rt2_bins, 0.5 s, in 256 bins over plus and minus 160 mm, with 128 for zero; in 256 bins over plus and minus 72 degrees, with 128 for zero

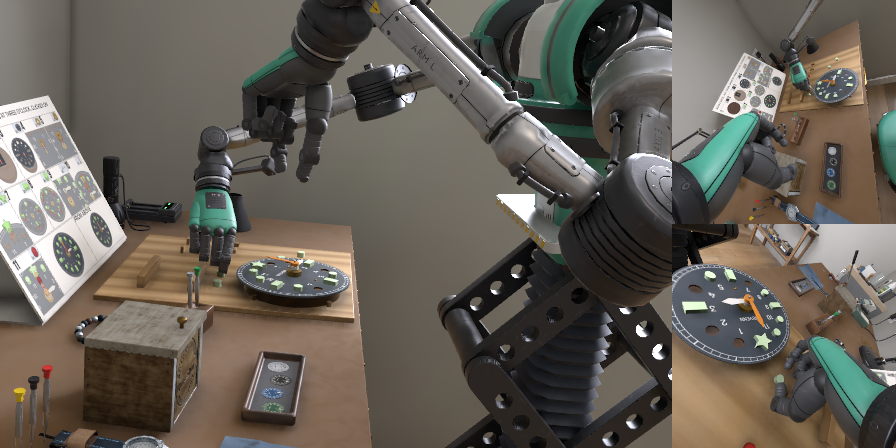R 514 -148 799, 1 1 -100, -22 98 1, 13, tips 18 27 107, 17 66 108, 7 43 74, -10 40 66, -22 39 60. L 401 230 1063, 0 0 -100, -57 82 0, 17, tips 15 -24 124, 15 -69 126, 7 -43 74, -10 -40 66, -21 -39 60. Base. Camera 386 1011 1206, -5 -97 -26, -99 3 10

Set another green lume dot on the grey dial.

0 128 126 119 128 128 128 248 128 133 128 129 121 128 128 128 128 128 128 128 128 128 128 128 128 128 128 128 128 208 128 128 128 128 128 128 128 128 128 128 128 128 128 128 128 128 128 128
